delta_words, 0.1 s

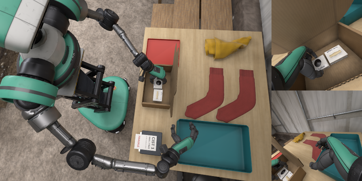R 140 805 69, 2 58 82, 99 -13 7, 64, tips 15 8 124, 21 86 126, 4 86 125, -12 87 122, -27 89 109. L 44 961 346, -3 98 -17, -99 -1 13, 34, tips 16 -14 124, 15 -79 125, 6 -45 63, -10 -43 56, -22 -42 51. Base. Camera 996, -9 95 30, 100 10 0

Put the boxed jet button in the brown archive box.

R right 0 close 1t500500501i500500500m500500500r500500500l500500500 L right 0 tipaway 0 open 4t499503500i500497500m500500500r500500500l500500500
